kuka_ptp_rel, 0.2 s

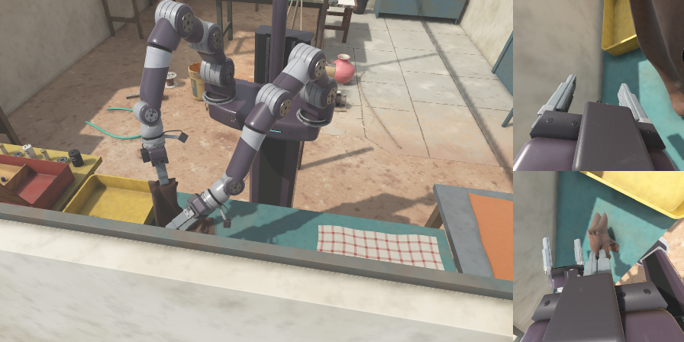R joints 8 24 18 104 29 26 14, 479 -200 270, 20 19 -96, -71 -65 -27, 5. L joints -24 36 70 43 145 30 139, 577 -108 184, 63 -59 -51, -65 -4 -76, 80. Torso joints 834. Base. Camera 1115 322 1032, -70 -23 -68, -34 94 3

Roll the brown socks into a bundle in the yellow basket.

R: PTP_REL {A1 6.14, A2 1.88, A3 0.32, A4 -5.60, A5 8.04, A6 3.53, A7 -9.73}
R: GRIP(0.0)
L: PTP_REL {A1 -5.79, A2 3.31, A3 -0.45, A4 -2.96, A5 9.14, A6 9.12, A7 8.38}
